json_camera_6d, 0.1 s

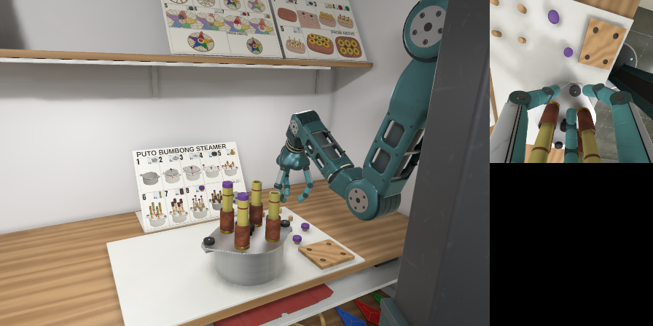R 138 99 999, -3 96 27, 20 28 -94, 42, tips 0 -29 153, 26 15 153, -26 15 152. Base. Camera 573, 2 -96 -28
{"arm": {"position": [0.138, 0.099, 0.999], "rotation": [0.980, -0.025, 0.197, 0.196, 0.275, -0.941], "gripper": 0.042, "thumb": [0.000, -0.029, 0.153], "index": [0.026, 0.015, 0.153], "middle": [-0.026, 0.015, 0.152]}, "base": [0.000, 0.000, 0.000]}

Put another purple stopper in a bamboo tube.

{"arm": {"position": [0.156, 0.138, 1.035], "rotation": [0.990, -0.016, 0.138, 0.137, 0.285, -0.949], "gripper": 0.042, "thumb": [0.000, -0.029, 0.153], "index": [0.026, 0.014, 0.153], "middle": [-0.025, 0.014, 0.152]}, "base": [0.000, 0.000, 0.000]}
